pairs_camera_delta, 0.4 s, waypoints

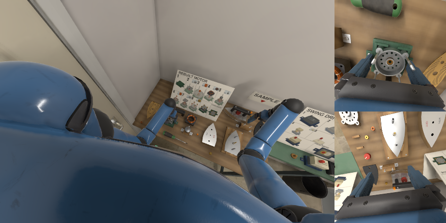R 571 79 736, 0 46 89, -91 -37 19, 94. L 18 53 939, 0 45 89, -91 -37 19, 94. Base. Camera 903, 0 -46 -89

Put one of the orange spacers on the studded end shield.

R: position x=+0 y=+0 z=+0 | L: position x=-1 y=-39 z=-77 rotation rx=-0.1 ry=+0.7 rz=+1.1 | base forward=+0 left=+0 turn_left=+0.0
